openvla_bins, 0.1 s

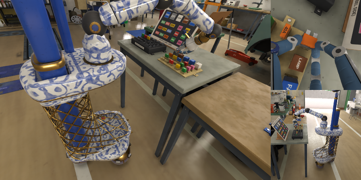R 314 -278 919, -41 14 90, 86 -27 43, 17, tips 0 -38 147, 6 2 147, -5 2 147. Base. Camera 1254, 7 -77 -63

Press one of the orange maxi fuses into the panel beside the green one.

128 128 128 128 128 128 59 128 128 128 128 128 129 128 129 129 128 128 128
